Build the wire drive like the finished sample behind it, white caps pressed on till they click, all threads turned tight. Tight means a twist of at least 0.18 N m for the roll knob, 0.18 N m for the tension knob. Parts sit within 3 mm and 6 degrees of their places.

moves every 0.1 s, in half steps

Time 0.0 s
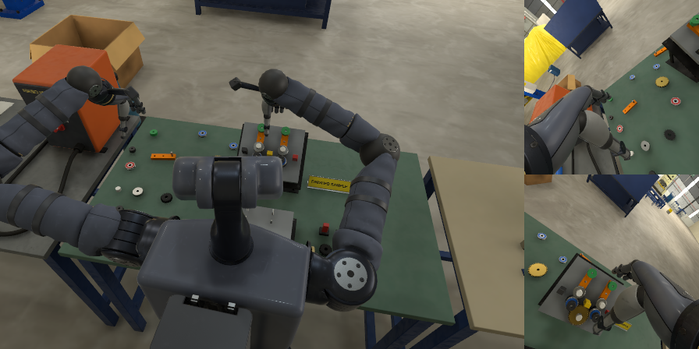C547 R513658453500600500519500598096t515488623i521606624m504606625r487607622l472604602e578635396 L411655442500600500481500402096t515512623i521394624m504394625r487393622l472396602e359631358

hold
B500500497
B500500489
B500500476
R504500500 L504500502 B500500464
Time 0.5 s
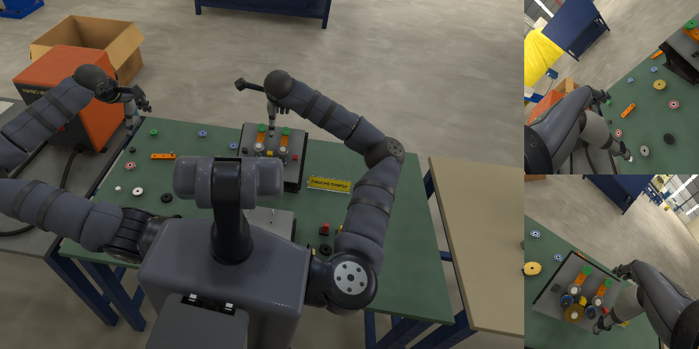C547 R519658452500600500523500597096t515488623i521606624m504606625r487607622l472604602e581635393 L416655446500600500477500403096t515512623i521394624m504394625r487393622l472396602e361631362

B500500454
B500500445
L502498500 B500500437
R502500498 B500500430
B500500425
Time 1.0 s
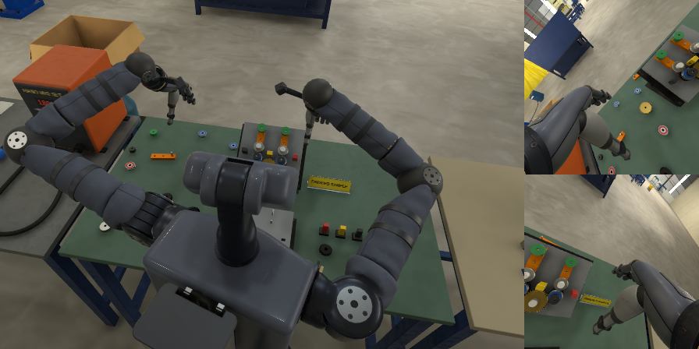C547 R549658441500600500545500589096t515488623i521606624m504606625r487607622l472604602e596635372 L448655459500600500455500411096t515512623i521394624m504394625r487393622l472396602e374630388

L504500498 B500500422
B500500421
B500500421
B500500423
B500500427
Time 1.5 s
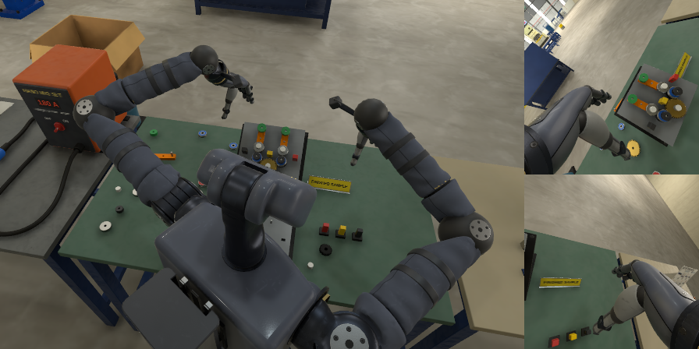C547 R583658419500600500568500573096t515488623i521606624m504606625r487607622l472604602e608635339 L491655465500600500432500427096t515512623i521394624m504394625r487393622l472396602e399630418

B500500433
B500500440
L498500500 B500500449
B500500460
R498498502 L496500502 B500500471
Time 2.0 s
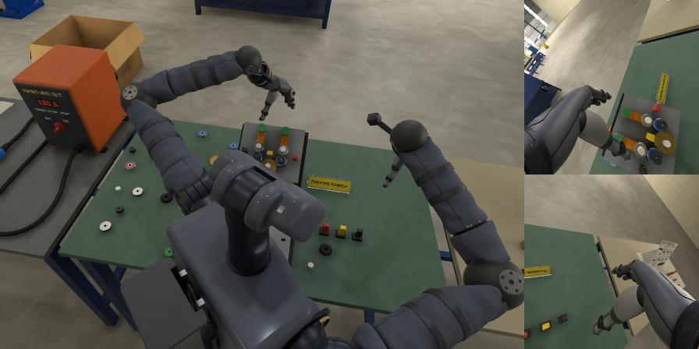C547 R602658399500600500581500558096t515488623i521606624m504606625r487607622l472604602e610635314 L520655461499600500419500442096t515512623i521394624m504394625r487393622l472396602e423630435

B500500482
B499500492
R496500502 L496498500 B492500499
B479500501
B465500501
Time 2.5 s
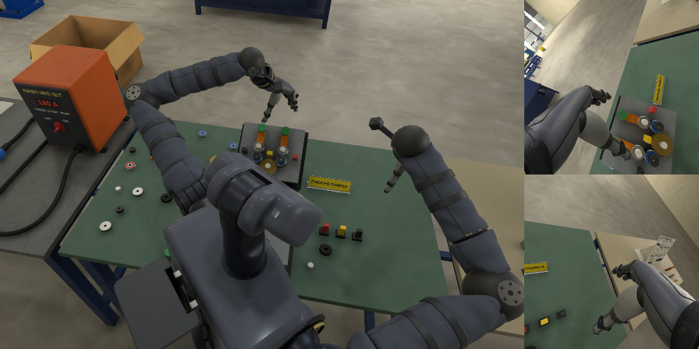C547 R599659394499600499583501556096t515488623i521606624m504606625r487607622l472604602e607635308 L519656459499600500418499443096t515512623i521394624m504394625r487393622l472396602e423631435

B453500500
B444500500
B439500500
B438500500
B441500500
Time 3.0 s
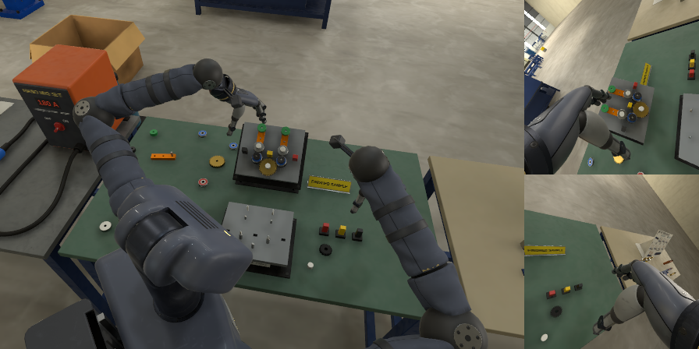C547 R573658376500600500582500557096t515488623i521606624m504606625r487607622l472604602e582635292 L493655440500600500418500443096t515512623i521394624m504394625r487393622l472396602e399631418

B447500500
B456500500
B467500500
B481500500
B494500503
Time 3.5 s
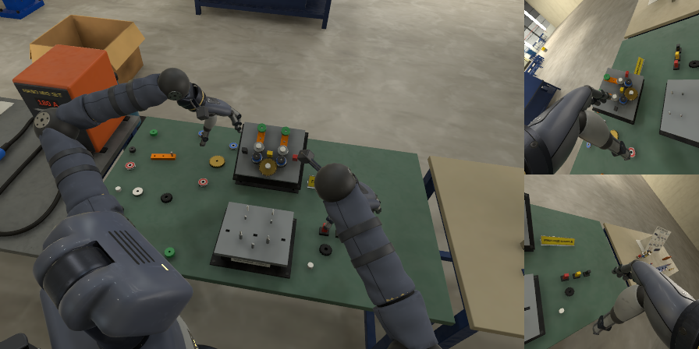C547 R557657365500600500582499557096t515488623i521606624m504606625r487607622l472604602e565635280 L477654430500600500418500443096t515512623i521394624m504394625r487393622l472396602e382631406

B500500513
B501500530
L496500500 B500500546
R490496501 B500500559
B500500567
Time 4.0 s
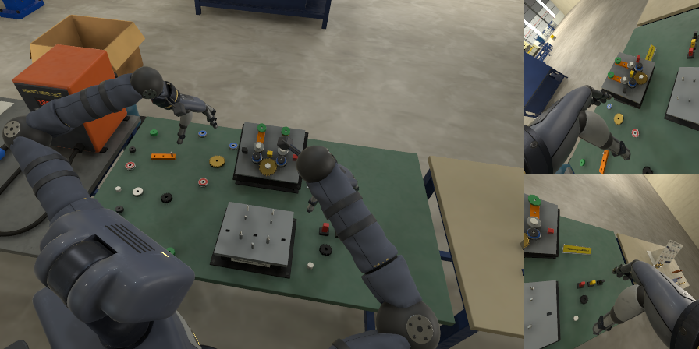C547 R547658379500600500575500566096t515488623i521606624m504606625r487607622l472604602e565635295 L460655433500600500425500434096t515512623i521394624m504394625r487393622l472396602e367631398

R498500502 L498500502 B500500570
B500500569
B500500564
B500500554
B500500541
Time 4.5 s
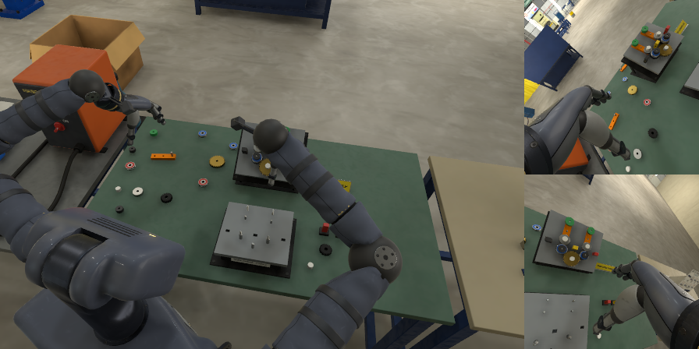C547 R519658403500600500556500583096t515488623i521606624m504606625r487607622l472604602e558635323 L421655432500600500445500417096t515512623i521394624m504394625r487393622l472396602e342631376

L504500498 B500500525
R506500498
R508500497 L508500499
hold
hold
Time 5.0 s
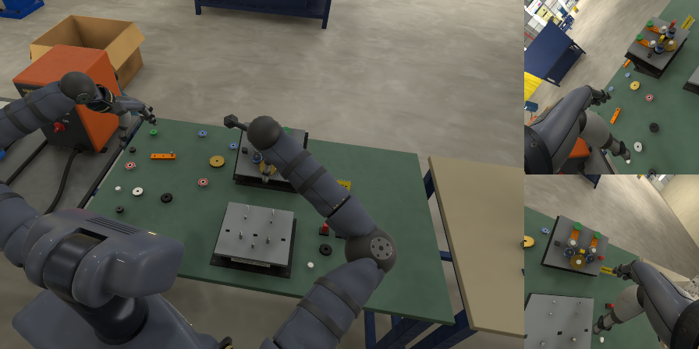C547 R517658405500600500553500585096t515488623i521606624m504606625r487607622l472604602e557635328 L417655431499600500447500415096t515512623i521394624m504394625r487393622l472396602e339631371

hold
hold
hold
hold
R517500485
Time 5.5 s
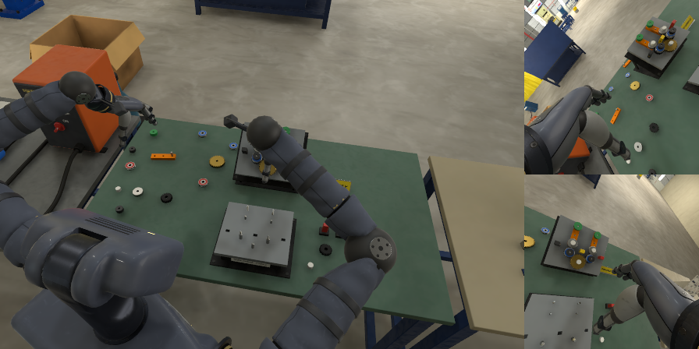C547 R517658404500600500553500585096t515488623i521606624m504606625r487607622l472604602e557635328 L417655432500600500447500415096t515512623i521394624m504394625r487393622l472396602e339631371

R534500469500498500500
R551500454500494500500
R564500443500490500500
R573500433500486500500
R579500428500484500500
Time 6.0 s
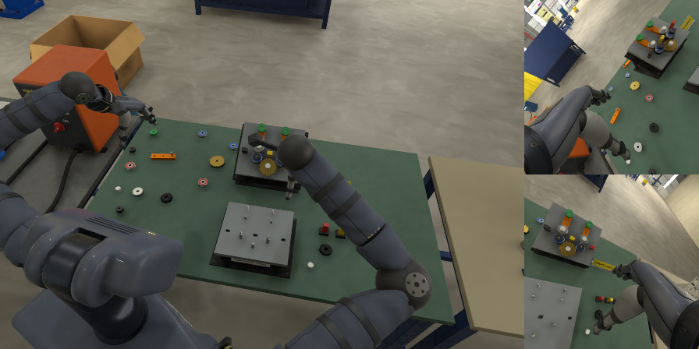C547 R533658390500600501546499589096t515488623i521606624m504606625r487607622l472604602e570638314 L417655432500600500447500415096t515512623i521394624m504394625r487393622l472396602e339631371

R581498426500484500500
R583500426498486500500
R583500426498486500500
R583500426500484500500
R583500424500484500500
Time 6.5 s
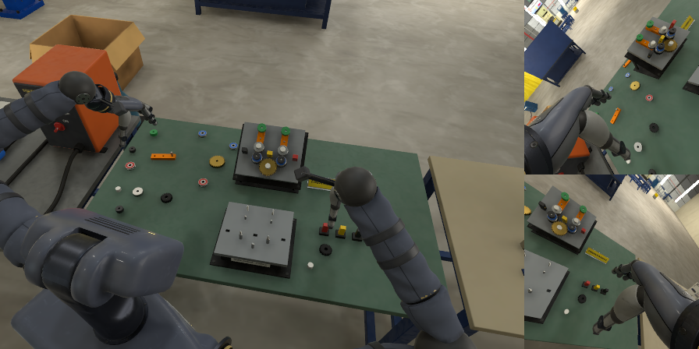C547 R552658372500600501534499594096t515488623i521606624m504606625r487607622l472604602e582644286 L417655432500600500447500415096t515512623i521394624m504394625r487393622l472396602e339631371

R581500426498484500500
R577500430498486500500
R572500435500488500500
R560500446500490502500
R547498457
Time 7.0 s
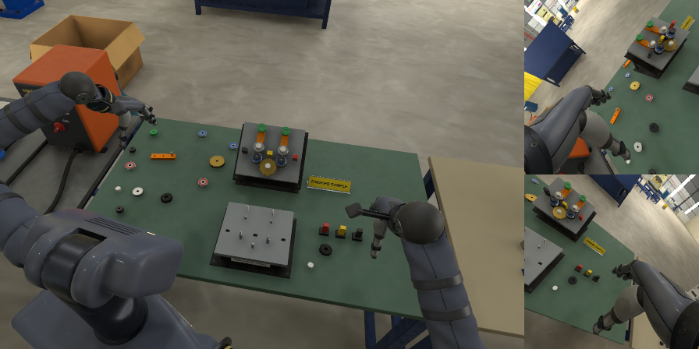C547 R572658354500600501522499598096t515488623i521606624m504606625r487607622l472604602e584649262 L417655431500600500447500415096t515512623i521394624m504394625r487393622l472396602e339631371

R526500476498498500500
R510500493
hold
hold
hold
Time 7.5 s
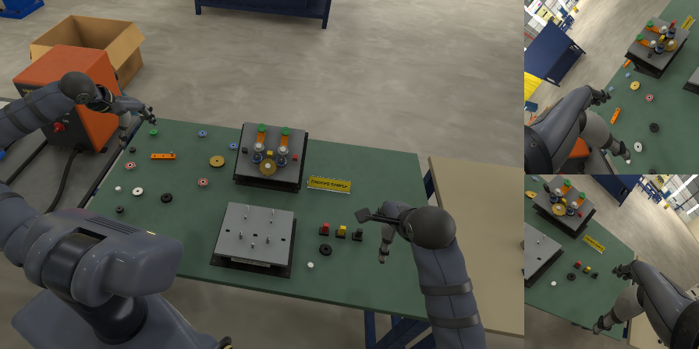C547 R575658351500600500521500598096t515488623i521606624m504606625r487607622l472604602e584649259 L417655432500600500447500415096t515512623i521394624m504394625r487393622l472396602e339631371

L498500500
L493502509500498498500
L483504517500496494500
L476508526499494492500
L472512534499494490500e495550510
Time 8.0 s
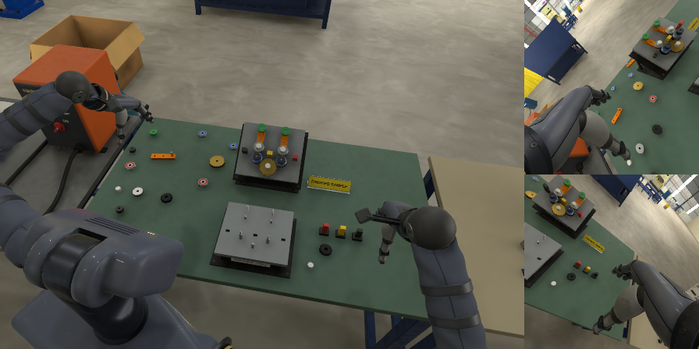C547 R575658351500600500521500598096t515488623i521606624m504606625r487607622l472604602e584649259 L414656436504600500450502414096t515512623i521394624m504394625r487393622l472396602e338637372

L475518540499494490500e499560516
L479526542497496490500e506568524
L489534545495498490500e512574529
L504536550495500490500
Re500502498 L524540550495504490500e542574549
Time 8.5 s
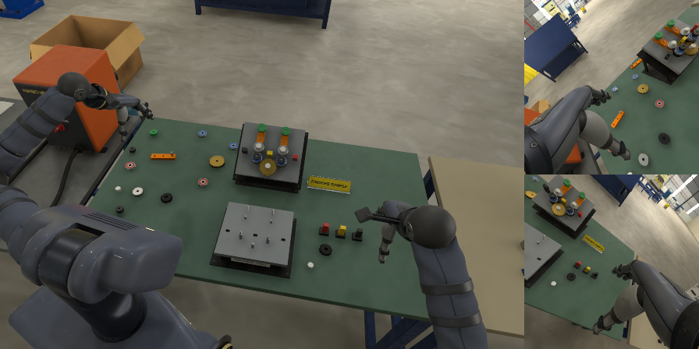C547 R575657351500600500521500598096t515488623i521606624m504606625r487607622l472604602e583648258 L411663447513599497452504412096t515512623i521394624m504394625r487393622l472396602e340652378

L543536545498508494500e563592566
L567532543498512498500e577580573
L583520542498514502500e581540568
L590512532500518504500e583520562
L594498523505518508500e586508558
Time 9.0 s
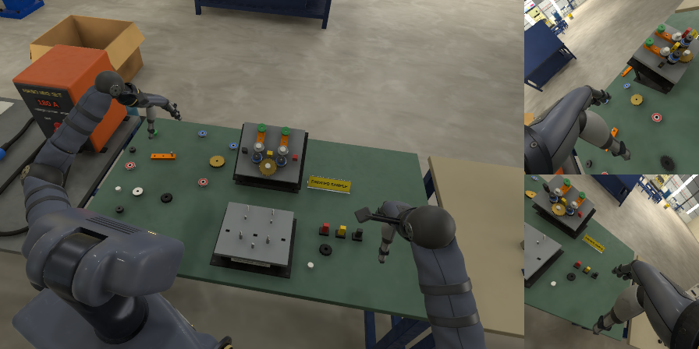C547 R575658351500600500521500598096t515488623i521606624m504606625r487607622l472604602e584650260 L431670458513599492441502419096t515512623i521394624m504394625r487393622l472396602e360668396

L593490517507518510500e584498550
L591484512507516512500e579490542
L581480506509514511500e571482535
L568478501509512509500e558480526
L552478498507510508500e545480519
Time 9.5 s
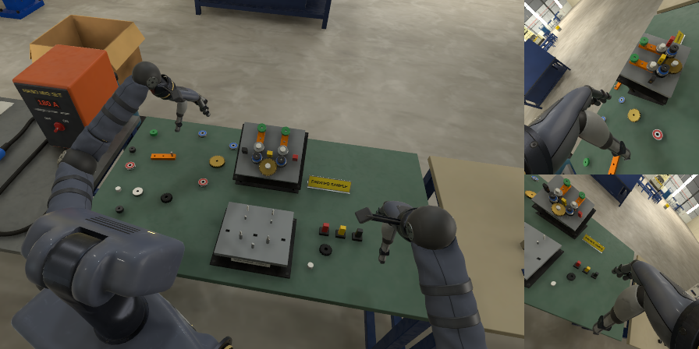C547 R576658351500600500521500598096t515488623i521606624m504606625r487607622l472604602e584650260 L452666460503600498430500428096t515512623i521394624m504394625r487393622l472396602e380665407

L536482497506508506500
L520490501504504504500
hold
L502500500
hold
hold
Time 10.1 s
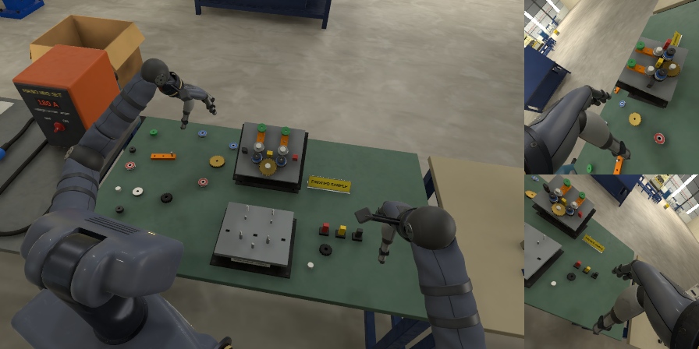C547 R575658351500600500521500598096t515488623i521606624m504606625r487607622l472604602e584650260 L456664460500600500428500430096t515512623i521394624m504394625r487393622l472396602e385662409

hold
Lr500502500
Li501500500m501500500r500520501l501508504
Li502500500r501552487l503537506
Li502500500m502500500r502562457l507561486
Lr502540448l506552460
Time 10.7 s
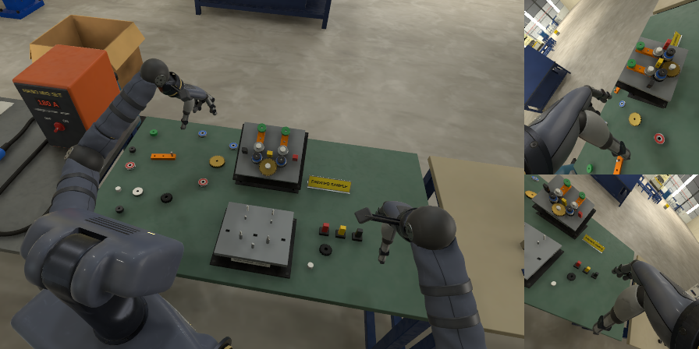C547 R575658351500600500521500598096t515488623i521606624m504606625r487607622l472604602e584650260 L456664460500600500428500430096t515512623i523395624m505394625r489448605l475437607e385663409

Lr502512462l504525456
Lr501501488l500503475
Lr500500498l500500492
L500502500t500496501i500507501m500504500r500500497l500499495
L500514506t500488501i500515501m500512500
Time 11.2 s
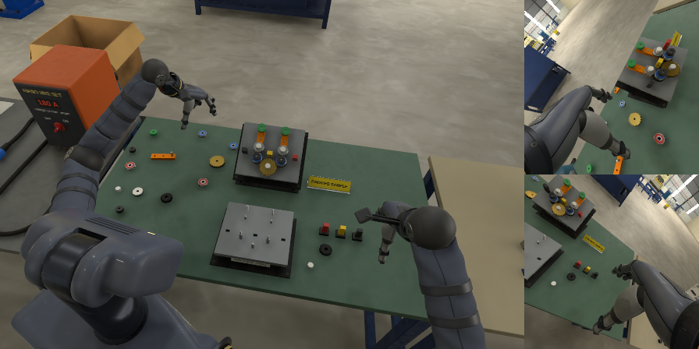C547 R575658351500600500521500598096t515488623i521606624m504606625r487607622l472604602e584650260 L456664460500600500428500430096t515511623i523397625m506395625r490460568l478461562e385663409

L503530512i501514501m500512500
L505552518500498500500t500489500i501504500m500512500
L508570522500496500500t500495500i500502500m500505500
L510586525500494500500t500496500m500501500
L512596527500494500500t500490501i499506500m500504500r500500498l501500498
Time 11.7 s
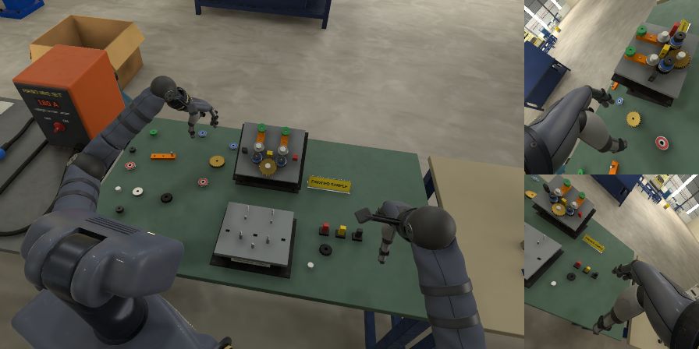C547 R575658351500600500521500598096t515488623i521606624m504606625r487607622l472604602e584650260 L458679465500600500430500428072t515497624i524410626m506409625r490460566l478461560e384669407

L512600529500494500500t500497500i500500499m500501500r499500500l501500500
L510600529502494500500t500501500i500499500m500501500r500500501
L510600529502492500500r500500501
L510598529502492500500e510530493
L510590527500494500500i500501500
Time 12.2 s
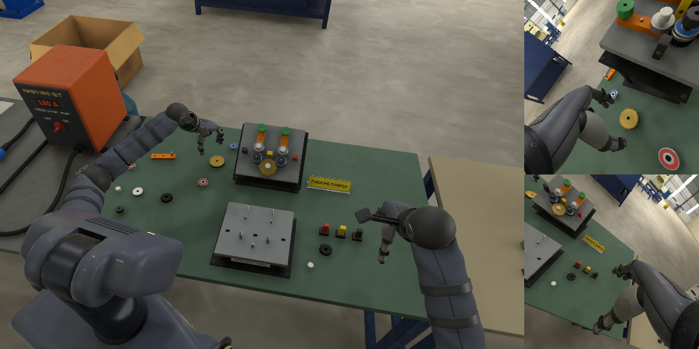C547 R575658351500600500521500598096t515488623i521606624m504606625r487607622l472604602e584650260 L461706473500600500435500424069t515495625i523410626m506411625r490460566l479461560e387679405

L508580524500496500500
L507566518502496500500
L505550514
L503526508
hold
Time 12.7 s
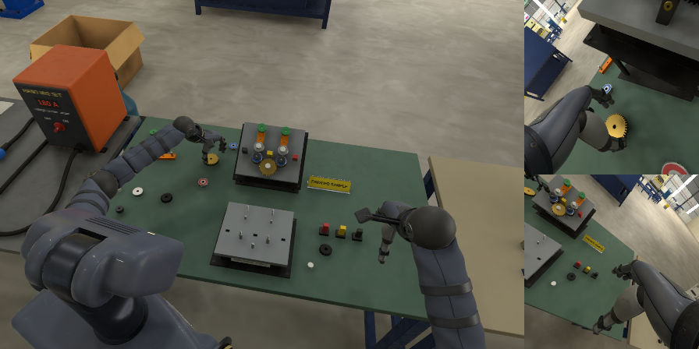C547 R575658351500600500521500598096t515488623i521606624m504606625r487607622l472604602e584650260 L462722478500600500437500422069t515495625i523411625m506411625r490460566l479461560e390684404

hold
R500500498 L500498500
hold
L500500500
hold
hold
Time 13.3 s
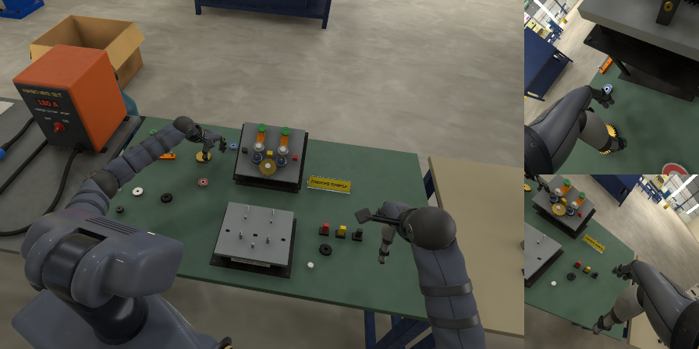C547 R575658351500600500521500598096t515488623i521606624m504606625r487607622l472604602e584650259 L462721478500600500437500422069t515495625i523411625m506411625r490460566l479461560e390684404

L488500505
L473500514
L461500521
L456500523
L457500521
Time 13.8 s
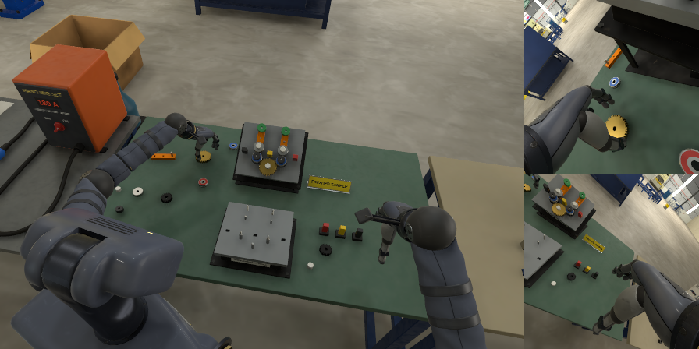C547 R575658351500600500521500598096t515488623i521606624m504606625r487607622l472604602e584650259 L454722482500600500437500422069t515495625i523411625m506411625r490460566l479461560e388683404

L465498517
L479498510
L490500505
hold
hold
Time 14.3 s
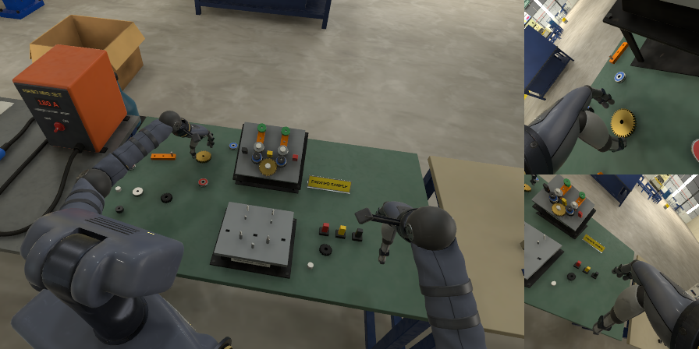C547 R575658351500600500521500598096t515488623i521606624m504606625r487607622l472604602e584650259 L450721484500600500437500422069t515495625i523411625m506411625r490460566l479461560e386683404

L502512500
L502524500
L500530498
L500528498
L500522500
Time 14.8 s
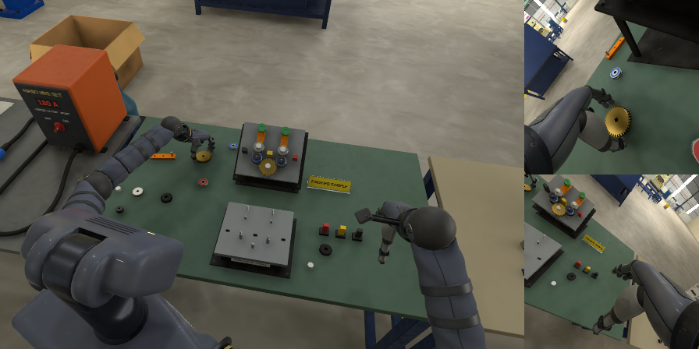C547 R575658351500600500521500598096t515488623i521606624m504606625r487607622l472604602e584650259 L450728484500600500437500422069t515495625i523411625m506411625r490460566l479461560e386685403

L500516500
L500510500
hold
L500500500
L500500500498500500500
hold
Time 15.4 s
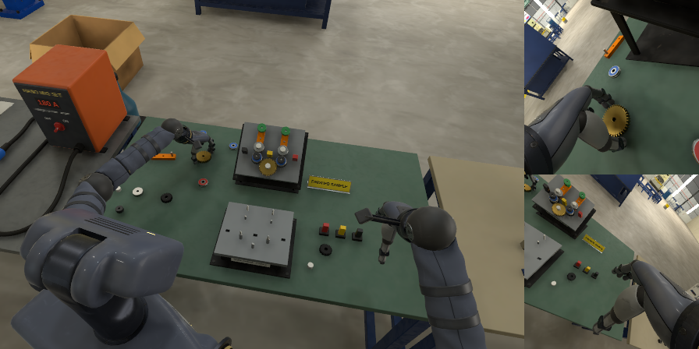C547 R575658351500600500521500598096t515488623i521606624m504606625r487607622l472604602e584650259 L450729484500600500437500422069t515495625i523411625m506411625r490460566l479461560e387686403

hold
Lt500496500i500504500m500504500
Li500505500m500505500
Lt500496500i500505500
Lt500496500i500505500m500505500
Lt500496500i500505500m500505500
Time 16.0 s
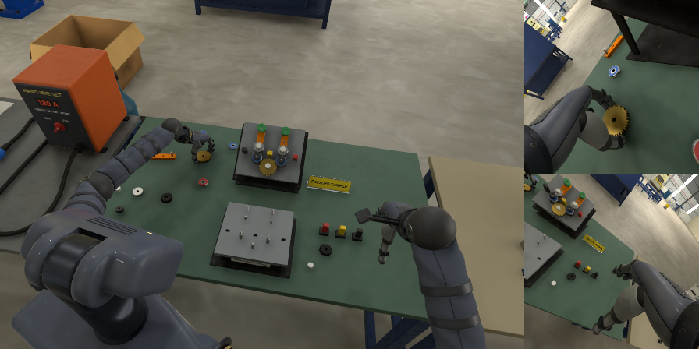C547 R575658351500600500521500598096t515488623i521606624m504606625r487607622l472604602e584650259 L450729484500600500437500422059t515491625i523417625m506416625r490460566l479461560e387686403

Lt500496500i500505500m500505500
Lt500496500i500505500m500505500
Lt500496500i500501500m500505500
Lt500501500m500505500
Lt500495500i500503500m500502500
Lt500487498i500507499m500505498r500500498l500500498
Lt501478497i499510499m500508498r500500497
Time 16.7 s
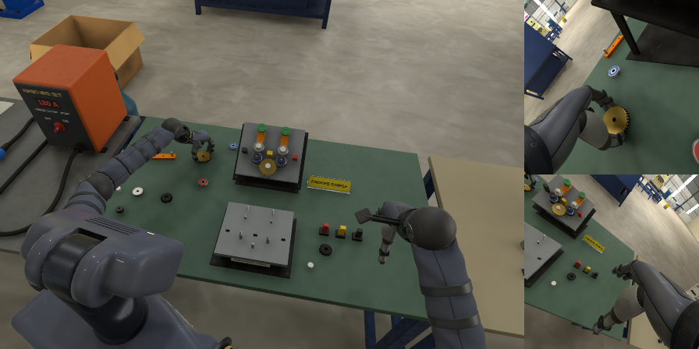C547 R575658351500600500521500598096t515488623i521606624m504606625r487607622l472604602e584650259 L450729484500600500437500422049t515486624i524422625m506422625r490460565l479460559e387686403

L500498498t501478496i499510498m500509497r500500497l501500497
L501486486t502477496i499512498m500511498r500500497
L504472472i499513498r500500497l501500498
L510464447502508500500r500500497l500500498
L513464423500516500500r500500497l500500498
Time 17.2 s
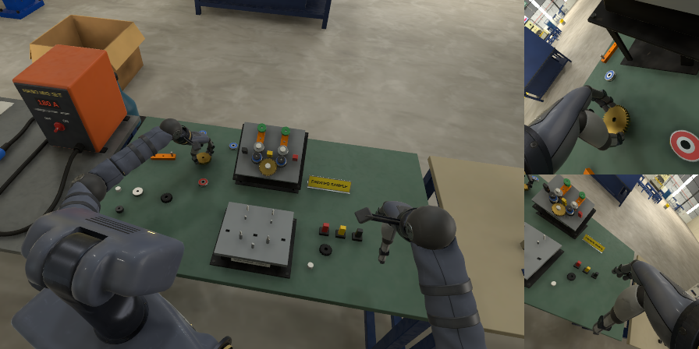C547 R576658351500600500521500598096t515488623i521606624m504606625r487607622l472604602e584650259 L451725478500600500435500424048t515486624i524422625m506423625r490460561l479460555e382685401

L515468403500522500500e445490482
L516470395500526500500r500499497l500499498e445486482
L518472390498528500500
L518470390498528498500
L518468392498528498500r499499499l500499498
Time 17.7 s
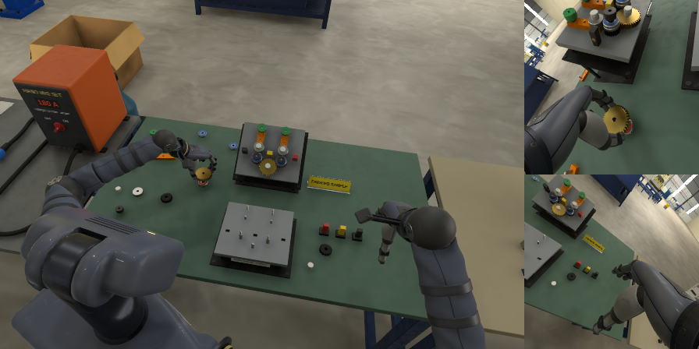C547 R576658351500600500521500598096t515488623i521606624m504606625r487607622l472604602e584650259 L456717448500600501418500442048t515486624i524422625m506423625r490459557l479459553e368683396

L520470390498528500500
L526470392498528500500
L533470395498528500500r500498499
L543470399498528500500
L553470402500528500500
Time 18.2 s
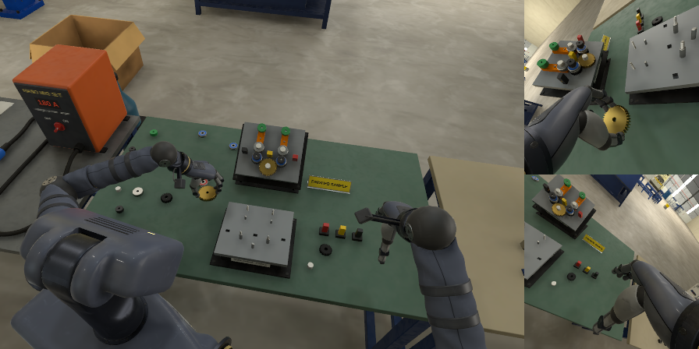C547 R575658351500600500521500598096t515488623i521606624m504606625r487607622l472604602e584650259 L465710420499600500406500465048t515486624i524422625m506423625r490457556l478459551e366682395

L562470407500528498500
L568470413498528500500
L572470417498528500500
L574470418500528500500
L574472418500526500500
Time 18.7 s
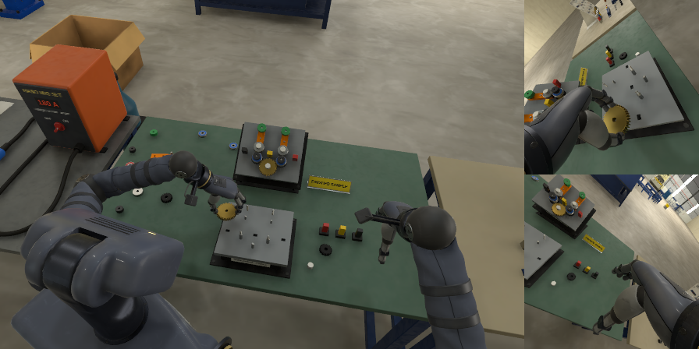C547 R576658351500600500521500598096t515488623i521606624m504606625r487607622l472604602e584650259 L483702397500600500400500490048t515486624i524422625m506423625r490457556l478459551e384686402

L572472419500526500500
L572476419498528498500
L569484421498526498500
L556508438500522500500
L537530457500516500500
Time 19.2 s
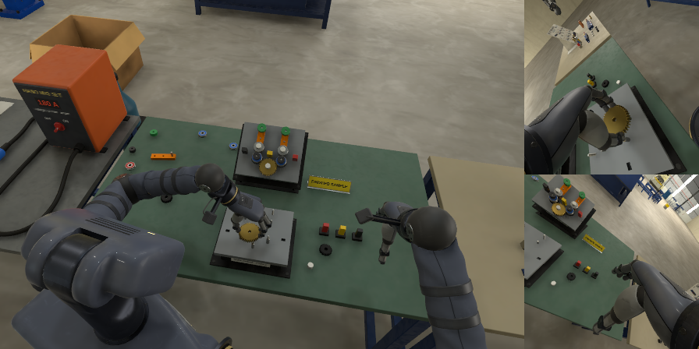C547 R576658351500600500521500598096t515488623i521606624m504606625r487607622l472604602e584650259 L500701378499600500401499513048t515486624i524422625m506423625r490457556l478459551e408688404

L517540479500510498500
L504538494
L498524500
hold
hold
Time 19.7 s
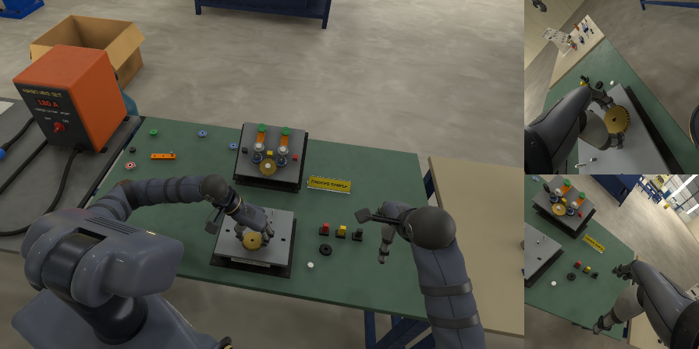C547 R575658351500600500521500598096t515488623i521606624m504606625r487607622l472604602e584650259 L502707376500600500401500516048t515486624i524422625m506423625r490457556l478459551e409692402

hold
L502498500
L502500500
L502502500
L502506498
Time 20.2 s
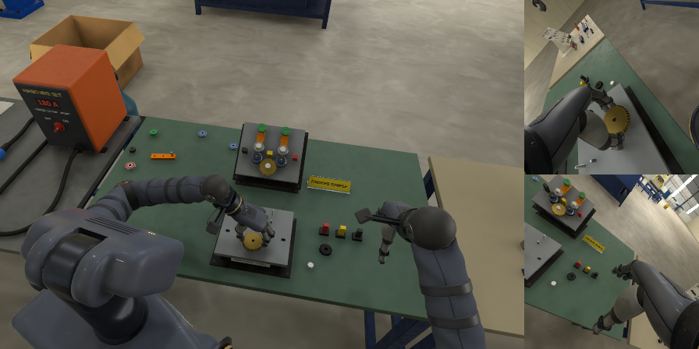C547 R576658351500600500521500598096t515488623i521606624m504606625r487607622l472604602e584650259 L502708376500600500401500515048t515486624i524422625m506423625r490457556l478459551e409692402

L500508498
L500508498
L500512500
L500516500
L500518500
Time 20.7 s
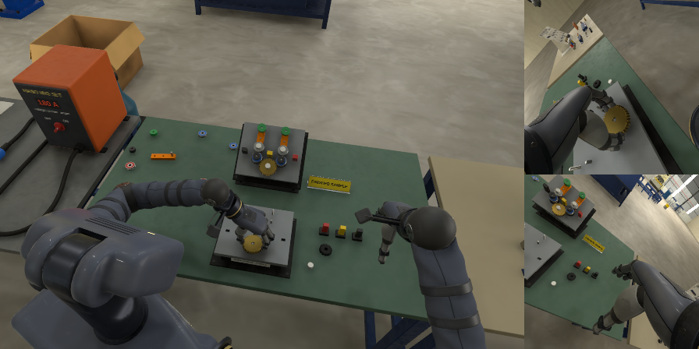C547 R575658351500600500521500598096t515488623i521606624m504606625r487607622l472604602e584650259 L502711376500600500401500516048t516486624i524422625m506423625r490457556l478459551e408694401

L500518500
L500514500
L500508500
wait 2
L500502500t501483497i499509499m500508498
Lt500494500i500503500m500503500
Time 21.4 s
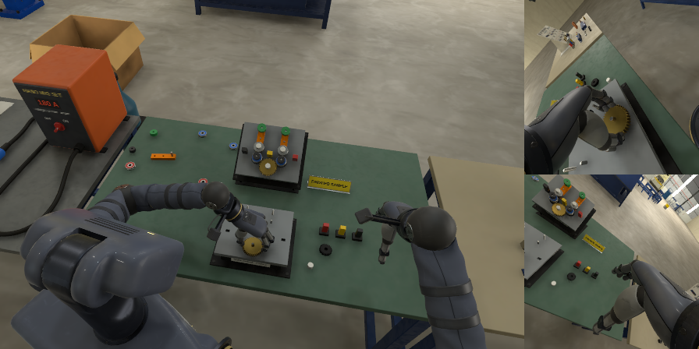C547 R575658351500600500521500598096t515488623i521606624m504606625r487607622l472604602e584650259 L502714376500600500401500515050t516487625i524422626m506422626r490457556l478459551e407695400

Lt500501500i500499500m500499500
Lt500502500i500498500m500498500
Lt500503500i500497500m500497500
Lt500504500i500496500m500496500
Lt500510500i500491500m500488500r500502504l500500503
Lt500510500m500487500r500501504l500501503
Lt499508500m500488500r500502507l501502506
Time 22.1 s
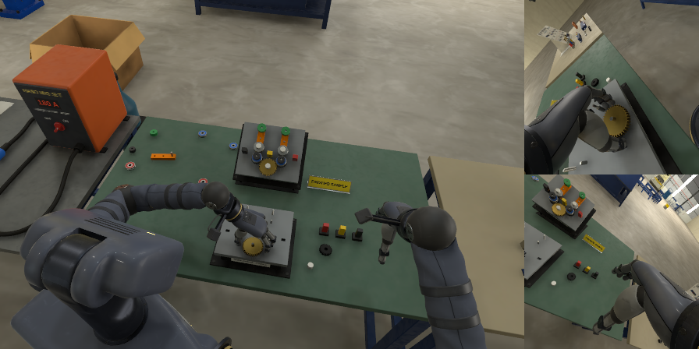C547 R575658351500600500521500598096t515488623i521606624m504606625r487607622l472604602e584650259 L502714376500600500401500515072t516498625i524412626m506410625r490459560l478459554e407695400

Lt499501500l500501503
L500498500t500497500r500501505l500500503
L500480500r500500502l500500502
L500456502m501501500r500500502
L498434502500496500500m500504500
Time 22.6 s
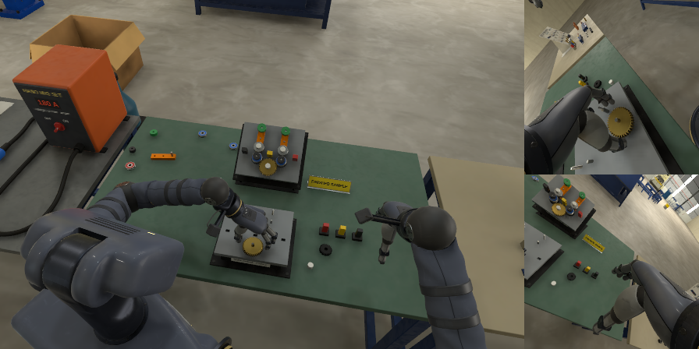C547 R576658351500600500521500598096t515488623i521606624m504606625r487607622l472604602e584650259 L502710376500600500401500515073t515496625i524411625m506406625r490460565l478460558e408693401

L493426509500488502500m500505500l501500501
L476432534500480502500
L456448561500474500500
L442472580500472500500l500501501
L438494587500472500500
